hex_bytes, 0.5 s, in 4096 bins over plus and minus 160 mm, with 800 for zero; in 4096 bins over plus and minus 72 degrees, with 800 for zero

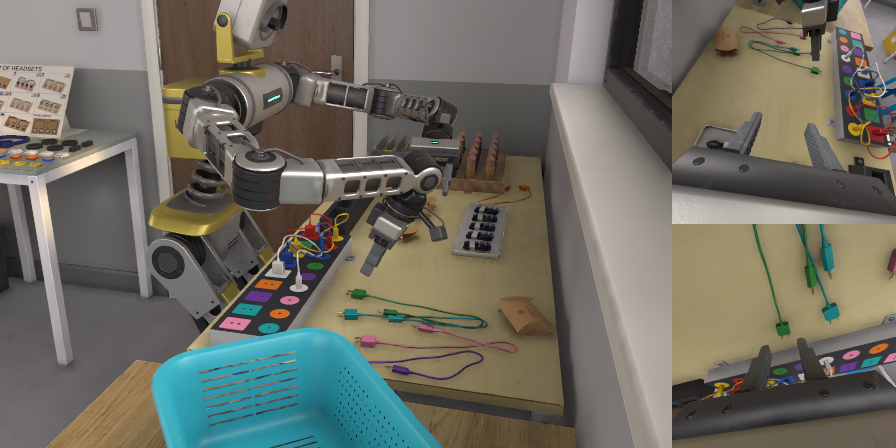R 67 496 1143, -39 91 15, -35 0 -94, 37. L 206 421 1389, -19 67 -71, -96 0 26, 60. Base. Camera 1320, 0 34 94, 100 0 0

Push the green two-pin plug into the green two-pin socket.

81D7FB9EA8036167FFA9E80080080080080080073B800800800
